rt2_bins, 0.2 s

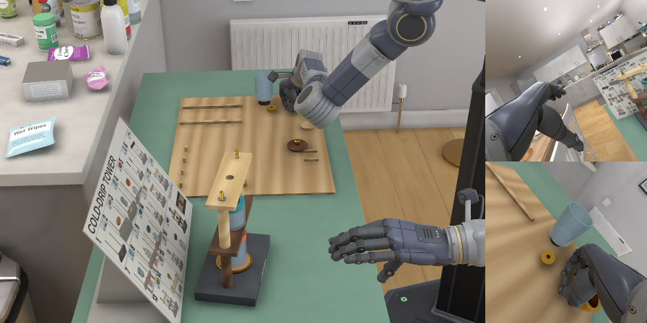R -155 -638 4, 0 0 -100, -64 -76 0, 3, tips 18 33 107, 19 58 108, 7 44 69, -10 40 61, -21 40 55. L 711 -67 289, 26 -68 -69, -43 56 -71, 96, tips 15 12 123, 21 -106 124, 4 -106 125, -13 -107 122, -28 -104 102. Base. Camera 1501 203 1013, -72 -44 -54, -50 86 -3

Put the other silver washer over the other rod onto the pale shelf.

0 128 128 133 128 128 128 254 128 129 128 128 127 128 128 128 127 128 128 127 127 129 127 128 128 128 128 128 128 0 128 128 128 128 128 128 128 128 128 128 128 128 128 128 128 128 128 128
